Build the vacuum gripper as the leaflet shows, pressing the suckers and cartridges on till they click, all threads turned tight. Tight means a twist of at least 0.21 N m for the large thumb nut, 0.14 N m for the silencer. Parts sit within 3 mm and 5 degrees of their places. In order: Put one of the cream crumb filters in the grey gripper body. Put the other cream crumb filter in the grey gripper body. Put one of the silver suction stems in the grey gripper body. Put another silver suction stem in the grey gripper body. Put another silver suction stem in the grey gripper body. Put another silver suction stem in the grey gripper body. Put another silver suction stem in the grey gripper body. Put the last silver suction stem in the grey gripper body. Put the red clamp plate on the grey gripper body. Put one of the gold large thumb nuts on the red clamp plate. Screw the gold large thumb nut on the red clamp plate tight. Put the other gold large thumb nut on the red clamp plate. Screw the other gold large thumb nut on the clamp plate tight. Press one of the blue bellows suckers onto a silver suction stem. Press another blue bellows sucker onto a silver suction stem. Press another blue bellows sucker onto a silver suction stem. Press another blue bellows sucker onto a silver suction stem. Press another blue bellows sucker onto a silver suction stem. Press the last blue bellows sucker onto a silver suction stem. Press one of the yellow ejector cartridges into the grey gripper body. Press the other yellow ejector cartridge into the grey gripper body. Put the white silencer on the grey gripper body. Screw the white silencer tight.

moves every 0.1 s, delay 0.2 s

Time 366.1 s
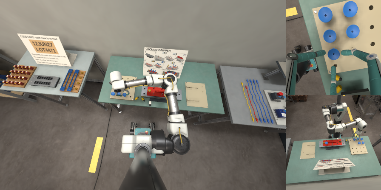C569 R454717339500600500573500568049t500469700i527516699m473516699e546647333

R499521499
R499517499e500507500
R499510499
hold
hold
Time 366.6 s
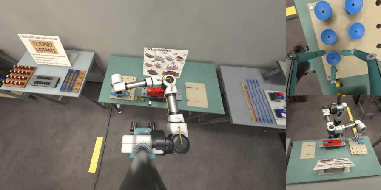C569 R454725340500600499573501568049t500469700i527516699m473516699e546651333

Rt500503500i498498500m502499500
Rt500508500i493496500m507496500
Rt500512500i490494500m510494500
Rt500506500i495497500m505497500
Rt500504499i494497499m505497499
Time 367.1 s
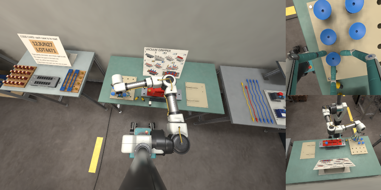C569 R454726340500600500573500568039t500474700i523513699m477513699e546652333

Rt500508497i488493496m511493496
Rt500513495i483490493m517490493
Rm516491494
Ri484490494
hold
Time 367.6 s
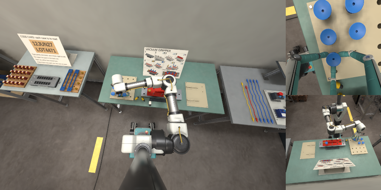C569 R454726340500600500573500568030t500479698i519511699m481511699e546652333

hold
R499492499
R500483499
R504472499
R511465498
R525461497500498500500
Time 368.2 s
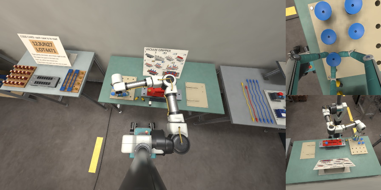C569 R454723340500600500573501568029t500479698i519511699m482511699e546651333

R540460496500496499500
R553463496500494499500
R560467496500494499500
R563472495500493500500e560488490
R565475495500493500500e563489486
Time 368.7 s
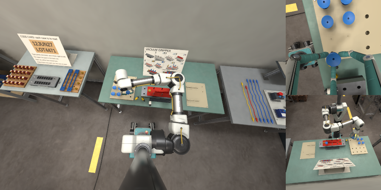C569 R468709339500600500570500571029t500479698i518511699m482511699e557643333

R566478495500493499500e563492483
R567480494499493499500e562494479
R567482494499493499500
R567483495499493499500
R568485494499493499500
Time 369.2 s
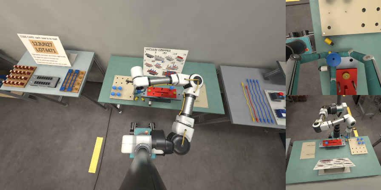C569 R494699337499600500563500578029t500479698i518511699m482511699e582639327

R568486495500493499500
R568487495500493499500
R568488494500493499500
R569490494499493499500
R569492494499493499500
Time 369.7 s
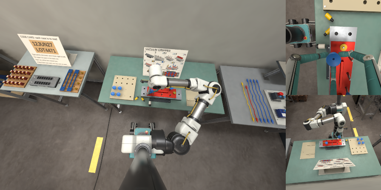C569 R522693336499600500555500584029t500479698i518511699m482511699e606639314

R569495494500493499500
R568497495500493499500
R564501495500493499500e538509448
R558505495500494499500e532509451
R544509496500495499500t500511498i485489494m516492495e524507460
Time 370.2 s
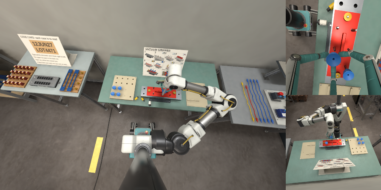C569 R550691334499600500546500589029t500479698i518511699m482511699e626642295

R529511497e516508472
R515509498
hold
hold
hold
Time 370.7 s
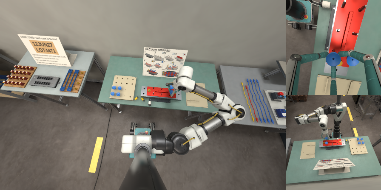C569 R564695333500600500542500591029t500479699i519510699m482511699e635645280

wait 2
R498502500501500499500t500512496i483491494m514491495
R498505500
R499508500
R499508500501500499500
R499508499
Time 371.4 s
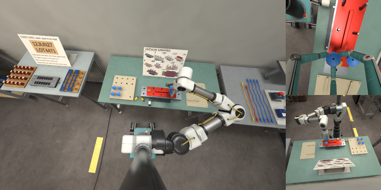C569 R565696333501600501541499591029t500479699i519511699m482511699e635646280

R499506499
R499504499
hold
R499500499
hold
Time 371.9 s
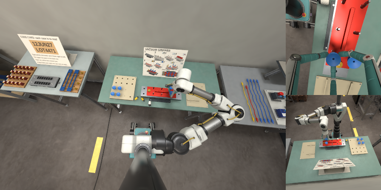C569 R565700333501600501541498591029t500479699i519511699m482510699e635647280

hold
R499503499t500520494i474484489m525486490
R499507499t500529489i463478481m536479482
R499511499t500530488i462477480m537479481
R499511499
R499511499t500529489
R499510499
